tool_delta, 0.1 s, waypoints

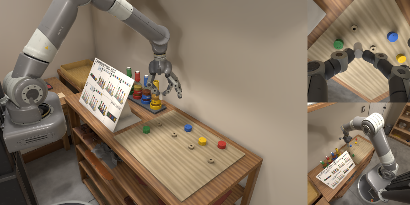R 41 580 1098, 5 100 -1, 99 -5 -10, 12, tips 0 -19 174, 30 94 176, 0 16 176, -30 95 176. Base. Camera 796, 0 50 86, 100 -1 0

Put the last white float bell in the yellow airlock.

R593479474500500511488t500519492i500500500m500472486r500500500 B500500499
